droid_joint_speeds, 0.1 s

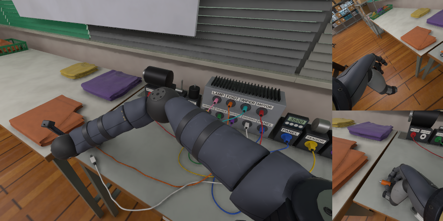R joints 90 0 -114 73 -130 79 -24, 661 29 797, 44 26 -86, 51 -86 0, 2, tips 17 34 106, 19 58 108, 6 44 67, -9 40 59, -21 40 54. L joints 112 87 -73 120 -92 91 -123, 430 381 1091, 9 -24 -97, -94 -34 -1, 51, tips 15 -2 124, 15 -92 125, 6 -43 74, -10 -40 66, -21 -39 59. Torso joints 581. Base. Head -31 38. Camera 124 -44 1305, 68 -41 -62, -51 -86 0

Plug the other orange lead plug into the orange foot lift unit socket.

[0.06, 0.12, 0.12, 0.14, 0.08, 0.13, 0.22, 1.00, 0.000, 0.000, 0.000, 0.000, 0.000, 0.000, 0.000, 0.000, -0.010, 0.000, 0.000, 0.000, -0.003, 0.009, -0.013, 0.00, 0.00, 0.00, 0.01, 0.00, 0.01, 0.01, 0.47, 0.000, 0.000, 0.000, 0.000, 0.000, 0.000, 0.000, 0.000, 0.000, 0.000, 0.000, 0.000, 0.000, 0.000, 0.000, 0.000, 0.000, 0.000, 0.00, 0.00, 0.00]
